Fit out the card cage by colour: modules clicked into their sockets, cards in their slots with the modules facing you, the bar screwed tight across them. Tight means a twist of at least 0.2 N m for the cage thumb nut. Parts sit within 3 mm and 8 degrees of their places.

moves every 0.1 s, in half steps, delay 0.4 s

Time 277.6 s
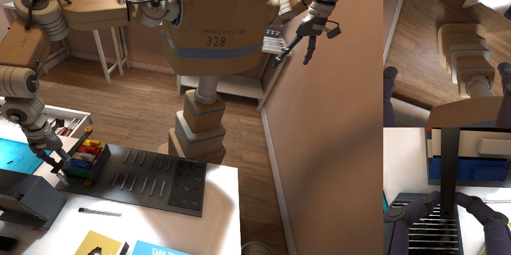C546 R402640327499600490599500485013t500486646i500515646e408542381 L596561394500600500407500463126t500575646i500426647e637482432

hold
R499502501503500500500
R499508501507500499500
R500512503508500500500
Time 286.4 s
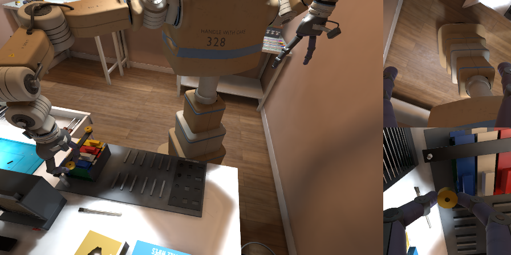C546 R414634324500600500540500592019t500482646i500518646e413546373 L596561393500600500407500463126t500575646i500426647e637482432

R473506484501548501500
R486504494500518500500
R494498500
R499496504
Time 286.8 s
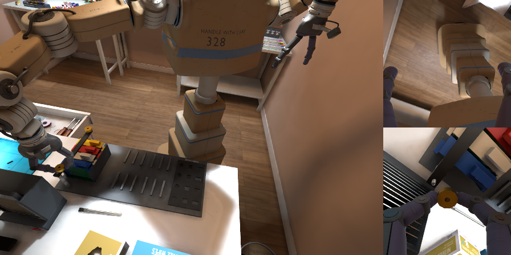C546 R406635321500600500592500539019t500482646i500518646e417549369 L596561394500600500407500463126t500575646i500426647e637482432

R501496504499500501500
hold
hold
hold
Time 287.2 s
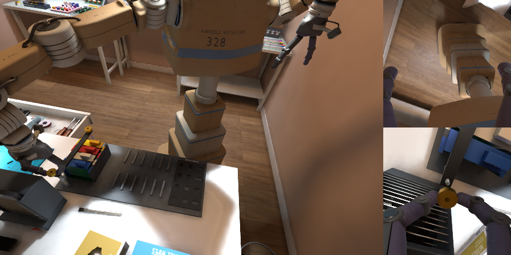C546 R402636318501600501598499518019t500482646i500518646e423551363 L596561393500600500407500463126t500575646i500426647e637482432

hold
hold
R504496507
hold
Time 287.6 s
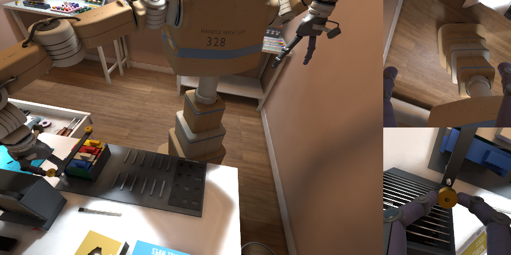C546 R402637318500600500598500518019t500482646i500518646e422551363 L596561393500600500407500463126t500575646i500426647e637482432

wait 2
R503498514
R501500524
R498498524
R500498514
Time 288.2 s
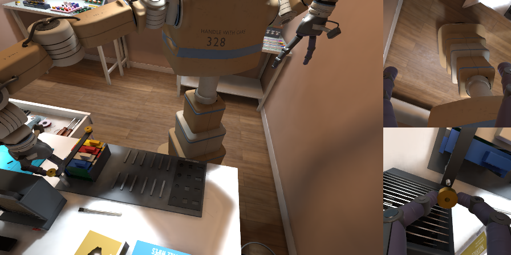C546 R402637318500600500598500518019t500482646i500518646e422551364 L596561394500600500407500463126t500575646i500426647e637482432

R503500509
R503504506
R501506504
R501508504
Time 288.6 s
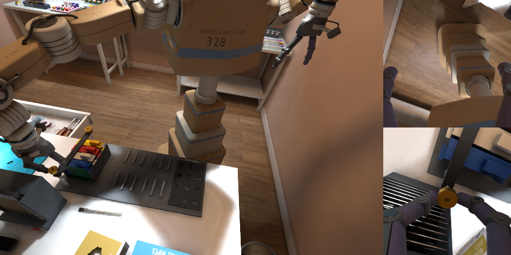C546 R401637321500600500598500518019t500482646i500518646e418550368 L596561394500600500407500463126t500575646i500426647e637482432

R503508506
R504506504
R503502503
hold
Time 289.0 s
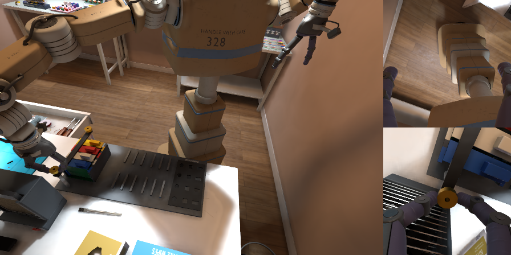C546 R401639321500600500598500518019t500482646i500518646e418551368 L596561393500600500407500463126t500575646i500426647e637482432

hold
hold
R503498506500542500500
R503498506500584500500
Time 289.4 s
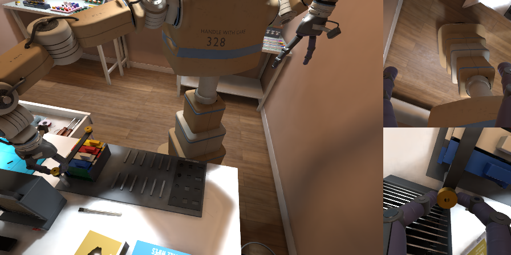C546 R401640321500600500598500518019t500482646i500518646e418552368 L596561394500600500407500463126t500575646i500426647e637482432

R501498504500606500500
R501498504500606500500
R504498504500608500500
R504498504500600500500
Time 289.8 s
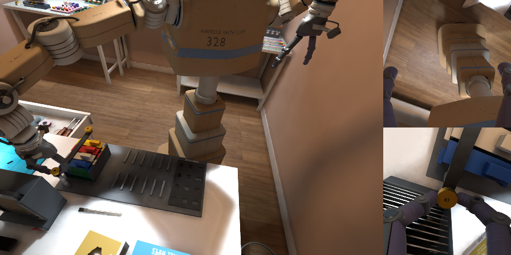C546 R401640321500600500599500516019t500482646i500518646e419552368 L596561394500600500407500463126t500575646i500426647e636482432

R504498504500564500500
R504498504499524499500
hold
hold
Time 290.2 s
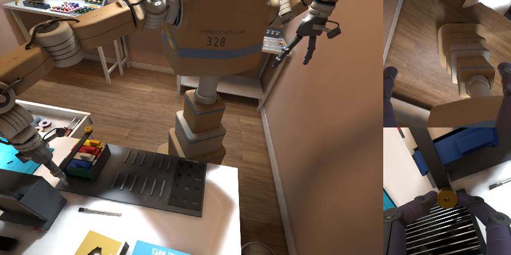C546 R401640321500600500578500438019t500482646i500518646e419553367 L596561394500600500407500463126t500575646i500426647e636482432

R504498504500494500500t500512495i500482493
R504498504500488500500t500504498i500494498
R504498504500476500500t500499500i500501500
R503498506500460500500t500497500i500503500
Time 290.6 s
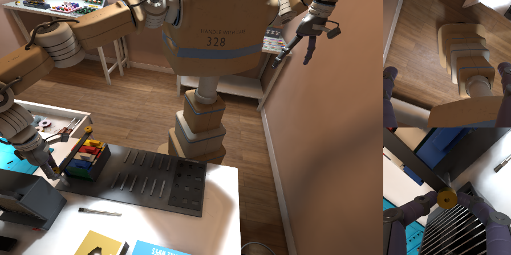C546 R401640321500600500557500418019t500482646i500518646e419554368 L596561394500600500407500463126t500575646i500426647e636482432

R501496504500426500500t500496500i500505500
R501494504500396500500
R501494504499378501500
R501494504499374501500t500499500
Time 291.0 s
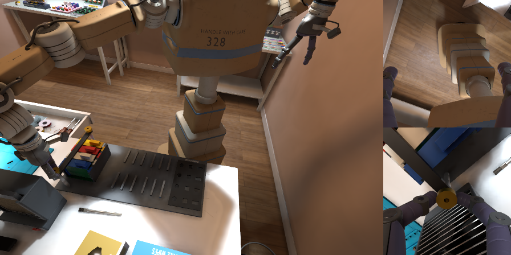C546 R401640321500600500561500421021t500481646i500518646e419554368 L596561393500600500407500463126t500575646i500426647e637482432

R503494506500374500500i500501500
R501494504500382500500
R501496504500426500500
hold
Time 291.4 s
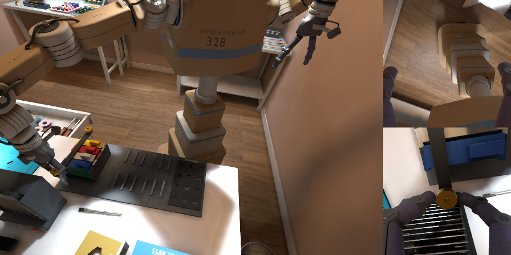C546 R401640321500600501594500467029t500477646i500522646e419553368 L596561393500600500407500463126t500575646i500426647e637482432

R504496504500494500500
hold
hold
R501496504500504500500t500504500i500495500
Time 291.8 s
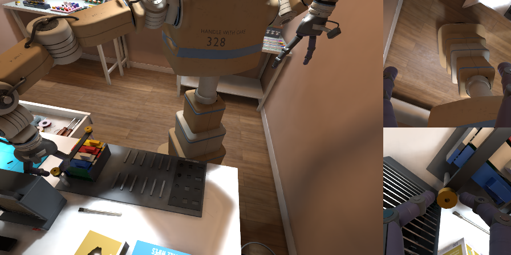C546 R401640322500600501586500551031t500476646i500524646e418551368 L596561393500600500407500463126t500575646i500426647e637482432

R501496504500508500500
R501496504500512500500t500504500
R503496506499514501500t500504500i500495500
R503496506499520501500t500503499i500495498
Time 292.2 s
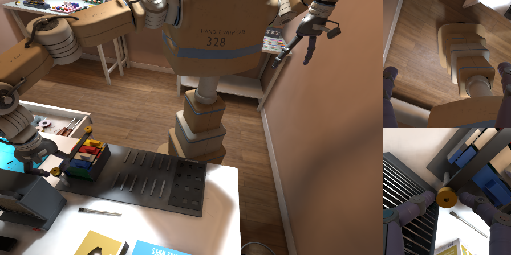C546 R401640322500600501584500554031t500476646i500524646e418551368 L596561394500600500407500463126t500575646i500426647e637482432

R501496504500528500500t500509497i500487495
R501498504500554500500t500515494i500479491
R501496504500578500500t500516493i500477490
R501496504500592500500i500477490e506500497
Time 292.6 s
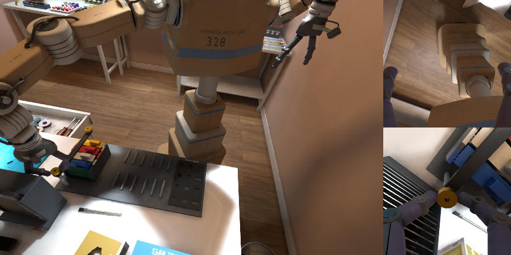C546 R401640322500600501588500547024t500480646i500520647e418551368 L596561393500600500407500463126t500575646i500426647e637482432

R501496504500594500500t500515494
R501494504499596501500
R501496504499594501500
R501496504499594501500
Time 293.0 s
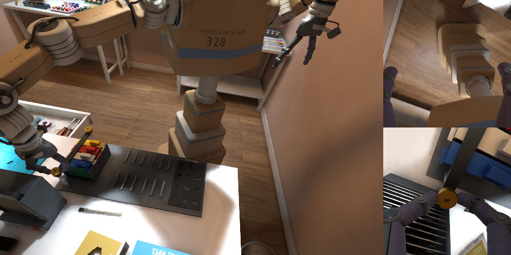C546 R401640322500600501599500513020t500481645i500518646e419552368 L596561393500600500407500463126t500575646i500426647e637482432

R501496504500588500500
R501496504500558500500
R501496504500524500500
hold
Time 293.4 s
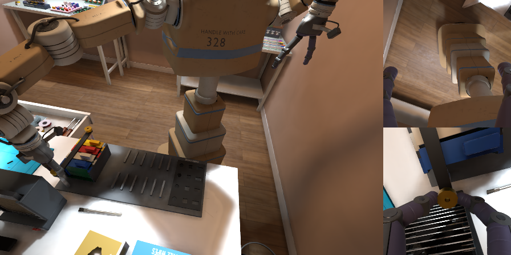C546 R401640322500600501586501449020t500482645i500518646e419552368 L596561394500600500407500463126t500575646i500426647e637482432

hold
R501496504500494500500t500511496i500482493
R501496504500490500500t500504499i500494498
R501496504500478500500t500499500i500501500
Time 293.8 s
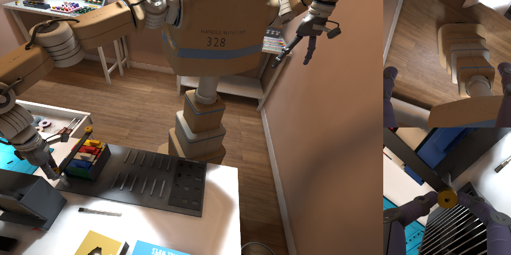C546 R401640322500600501557501418020t500482645i500518646e419553367 L596561393500600500407500463126t500575646i500426647e636482432

R501496504499460501500t500497500i500503500
R503496506500426500500t500497500i500503500
R503496506500396500500
R504494504500378500500
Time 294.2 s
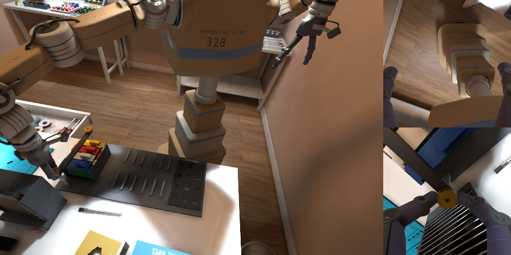C546 R401640322500600501559501419020t500482645i500518646e419553367 L596561394500600500407500463126t500575646i500426647e636482432

R503496506500378500500
R503496503500378500500t500499500
R503496503500382500500t500498500i500501500
R503496503500422500500
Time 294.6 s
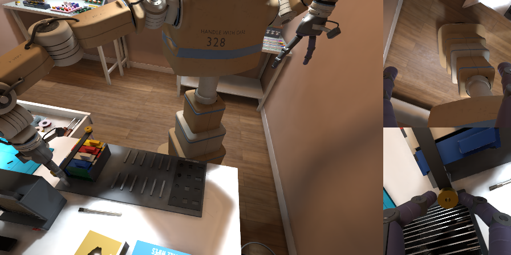C546 R401640322500600501585501448027t500478645i500522646e419552368 L596561394500600500407500463126t500575646i500426647e636482432

R501496504500470500500
Ri500501500
hold
Rt500504500i500496500
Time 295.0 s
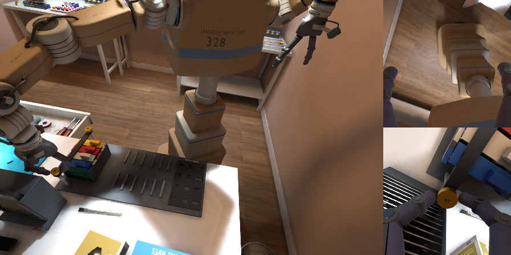C546 R401640322500600501591500541029t500477646i500522646e418551368 L596561393500600500407500463126t500575646i500426647e636482432

R503496506500504500500
R503496506500506500500
R501496504500510500500i500496500
R501496504500514500500t500499500i500499500
R503496503499520499500t500505498i500492497
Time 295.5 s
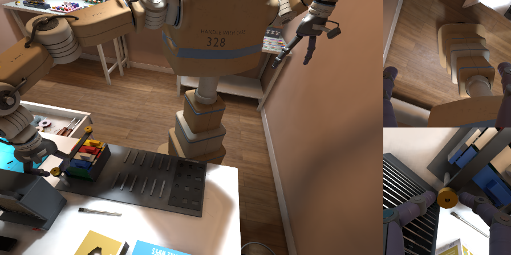C546 R401640322500600501585500553027t500478646i500522646e418551368 L596561394500600500407500463126t500575646i500426647e636482432

R503496503497532500500t500511496i500484494
R503496503499566501500t500514495i500479492
R503496503500600500500
R503496503500620500500t500514495i500478491
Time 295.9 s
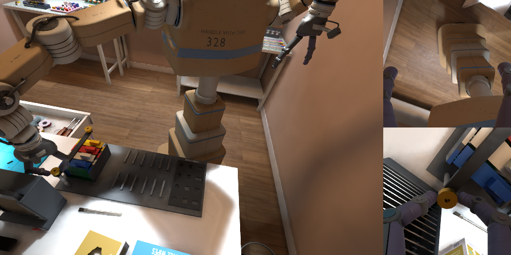C546 R401640322500600501588500547025t500479646i500520647e418551367 L596561394500600500407500463126t500575646i500426647e636482432

R503496503499624501500t500514495i500477491
R501496504499624501500
R501496504499616501500i500478491
R501496504500576500500t500515494
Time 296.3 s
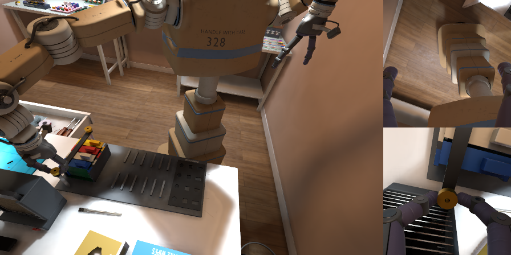C546 R401640322500600500600500493021t500481645i500519646e418552368 L596561394500600500407500463126t500575646i500426647e636482432

hold
R501496504500506500500
hold
hold
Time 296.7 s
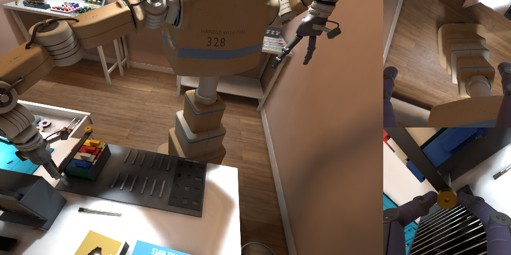C546 R402640322499600500562501422021t500481645i500518646e418553368 L596561394500600500407500463126t500575646i500426647e636482432

R501496504500496500500t500511496i500483494
R501496504500490500500t500504499i500494498
R501496504500478500500t500499500i500501500
R501496504500460500500t500497500i500503500
R501496504499428499500t500497500
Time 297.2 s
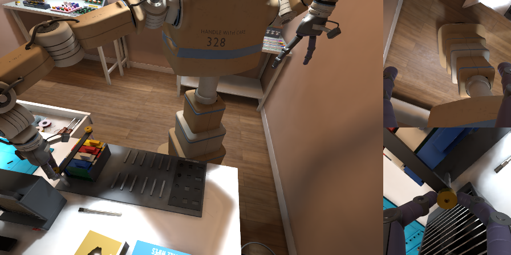C546 R402640322500600501557501418021t500481645i500518646e419553368 L596561394500600500407500463126t500575646i500426647e636482432

R501496504499396499500
R501496504500378500500i500502500
R503496503500374500500t500499500i500502500
R503496503500374500500
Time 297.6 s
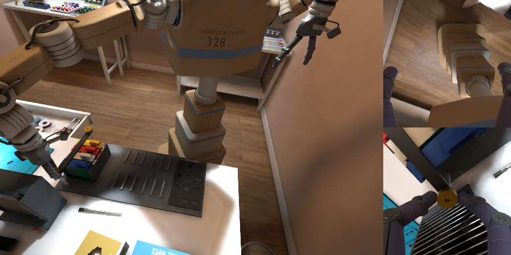C546 R401640322500600501570501428025t500479645i500520646e419553368 L596561393500600500407500463126t500575646i500426647e636482432

R501496504500384500500
R503496506500424500500i500501500
R503496506500472500500t500499500
hold
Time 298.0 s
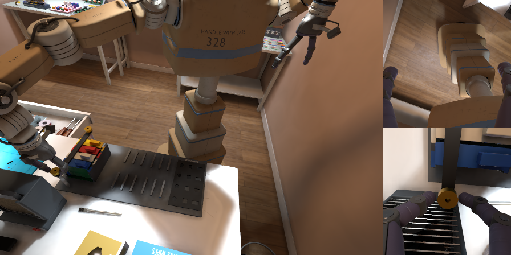C546 R401640322500600501599500489029t500477646i500522646e419552367 L596561394500600500407500463126t500575646i500426647e636482432

hold
R503496503499504501500t500504500i500496500
R503496503499506501500
R501496504500510500500i500496500
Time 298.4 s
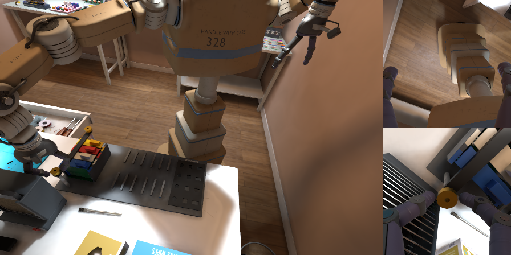C546 R401640322500600501585500553031t500476646i500523646e419551367 L596561394500600500407500463126t500575646i500426647e636482432

R501496504500514500500t500504500i500496500
R503496503500520500500t500502500i500495499
R501496504500530500500t500508497i500486495
R503496503500566500500t500514495i500478491
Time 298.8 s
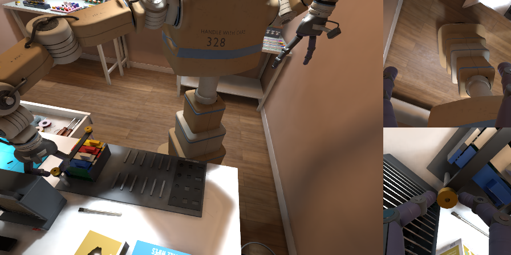C546 R401640322500600501586500551026t500479646i500521646e418551368 L596561393500600500407500463126t500575646i500426647e636482432

R503496506499602501500t500514494i500477490
R501496504499620501500t500515494i500477490
R501496504499624501500
R503496503500624500500
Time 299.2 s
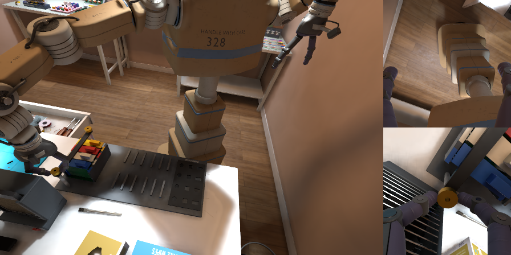C546 R401640321500600501593500538023t500480646i500520646e419551367 L596561394500600500407500463126t500575646i500426647e636482432

R503496503500618500500
R503496503500576500500
R503494503500530500500
hold
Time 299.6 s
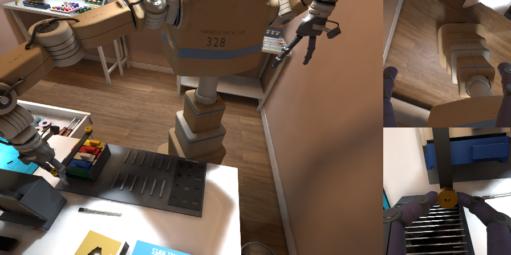C546 R401640321500600501592501462020t500482645i500518646e419553367 L596561394500600500407500463126t500575646i500426647e636482432

hold
R503496503499496501500t500512496i500483494
R503496503499490501500t500504499i500494498
R503494503500478500500t500499500i500501500
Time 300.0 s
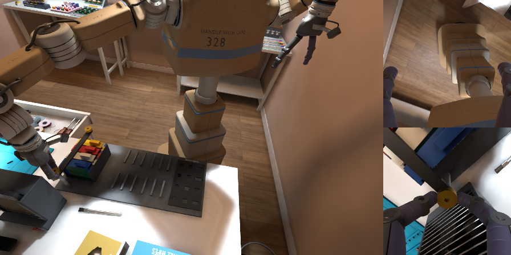C546 R401641321500600501558501419020t500481645i500518646e420554366 L596561394500600500407500463126t500575646i500426647e636482432

R501496504499460499500t500497500i500503500
R501496504499426499500i500503500
R503496506500394500500
R504496504500380500500
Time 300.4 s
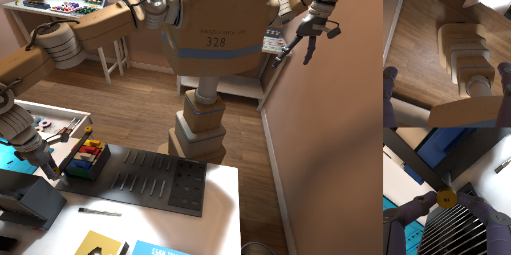C546 R401640321499600501560501420021t500481646i500518646e420554367 L596561394500600500407500463126t500575646i500426647e636482432

R503496506500376500500t500499500i500501500
R503494506499374499500i500502500
R501496504500384500500t500498500
R501496504500422500500
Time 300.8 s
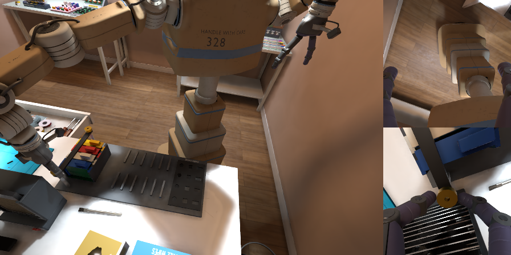C546 R401640321500600501590501457027t500478646i500521646e419553367 L596561393500600500407500463126t500575646i500426647e636482432

hold
hold
hold
R503496506500504500500t500504500i500496500
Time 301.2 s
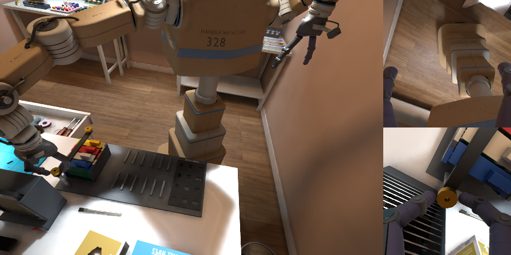C546 R401640321500600501591500542030t500477646i500523646e419551367 L596561394500600500407500463126t500575646i500426647e637482432

R504496504500506500500
R503496503500510500500t500504500
R501496504500514500500t500504500i500496500
R501496504499520501500t500504500i500496500
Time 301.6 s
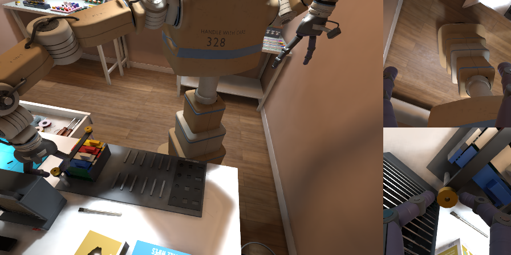C546 R401640321500600501585500553031t500476646i500523646e419551367 L596561393500600500407500463126t500575646i500426647e636482432

R503496506499532501500t500501500i500499500
R503496506500566500500t500506498i500491497
R503498506500602500500t500512495i500482493
R501498504500620500500t500516493i500477490
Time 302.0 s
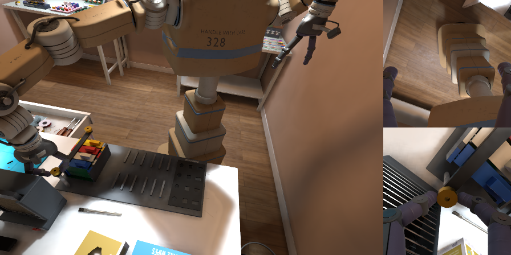C546 R401640321500600501588500547023t500480646i500520646e419552367 L596561393500600500407500463126t500575646i500426647e636482432

R501496504499624501500
R503496506499624501500t500516494i500477490
R503496506500616500500
R503496506500574500500
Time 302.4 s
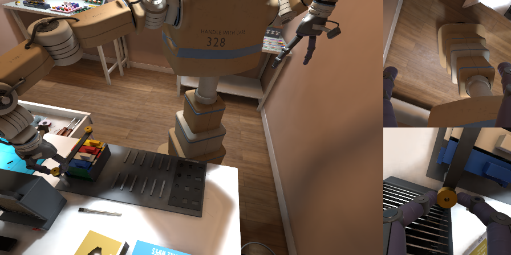C546 R401640321500600501600500505021t500481646i500518646e419552367 L596561394500600500407500463126t500575646i500426647e636482432

R503496506500530500500
hold
hold
R503496506500496500500t500512495i500482493
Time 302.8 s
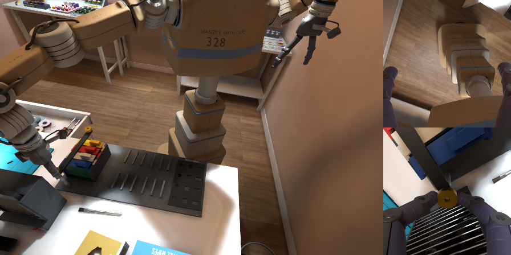C546 R401640321500600501568501427019t500482645i500518646e419554367 L596561394500600500407500463126t500575646i500426647e637482432

R504496504500490500500t500504499i500494498
R504496504500478500500t500499500i500501500
R501496504500462500500t500497500i500503500
R501496504499426499500t500496500i500504500
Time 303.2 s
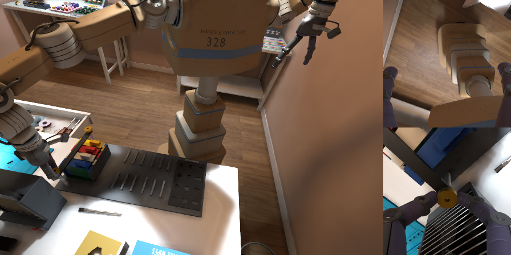C546 R401641322500600501558501418019t500482646i500518646e419554367 L596561393500600500407500463126t500575646i500426647e637482432

R501496504499396499500
R503496506500380500500
R504496504499374501500
R503496503500376500500t500499500i500501500e501486499
